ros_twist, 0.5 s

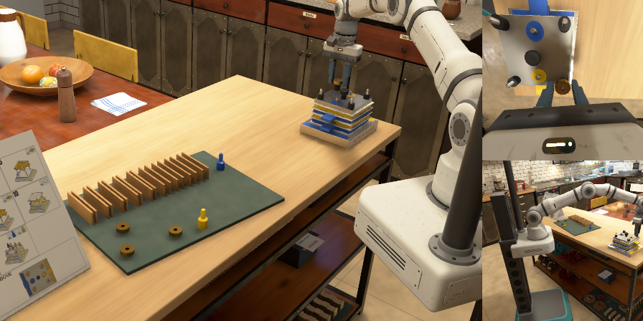R 777 -122 140, -2 2 -100, 80 60 0, 35. Base. Camera -692 854 775, 80 -36 -48, -38 -92 5

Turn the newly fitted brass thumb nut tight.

twist: {linear: {x: 0.000, y: 0.000, z: -0.001}, angular: {x: 0.00, y: 0.00, z: 0.27}}
gripper: {position: 0.000}
cmd_vel: {linear: {x: 0.000, y: 0.000}, angular: {z: 0.000}}
